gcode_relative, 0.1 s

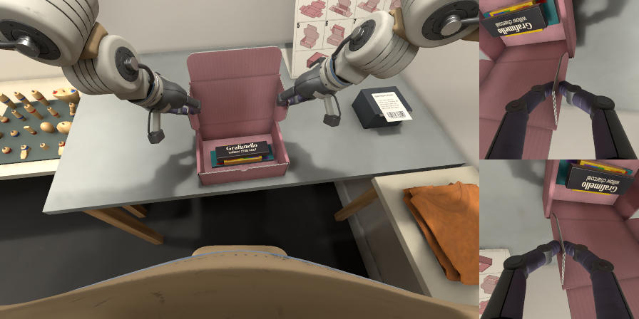R 463 -115 187, 41 32 -85, -31 93 20, 0, tips 0 -6 145, 0 9 146. L 435 119 187, 47 -22 -85, 8 98 -20, 0, tips 0 6 146, 0 -8 147. Base. Head 0 60. Camera 88 0 566, 50 0 -87, 0 -100 0

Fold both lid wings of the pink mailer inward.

T1 G91 G1 X-0.8 Y-7.4 Z8.0 A0.3 B0.3 C2.3 S0.0
T1 M100 (thumb) 0.0 -4.1 1.1
T1 M100 (index) 0.0 6.0 2.0
T2 G91 G1 X-3.8 Y6.3 Z8.5 A-0.2 B0.0 C-2.0 S0.4
T2 M100 (thumb) 0.0 4.1 1.5
T2 M100 (index) 0.0 -6.6 2.5
